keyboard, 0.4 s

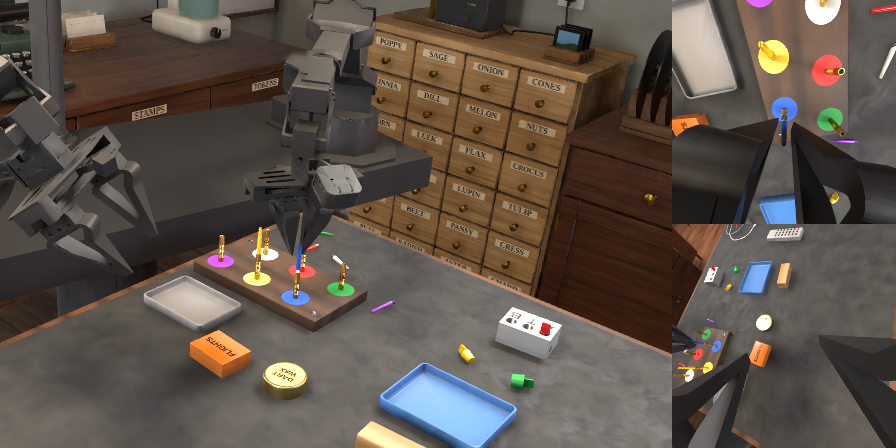R -163 395 747, 64 77 1, -17 15 -97, 66. L -1 503 994, 0 100 -2, 89 1 45, 13. Camera 597, 4 42 90, 100 -10 0

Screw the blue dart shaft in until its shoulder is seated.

L> q49 j1
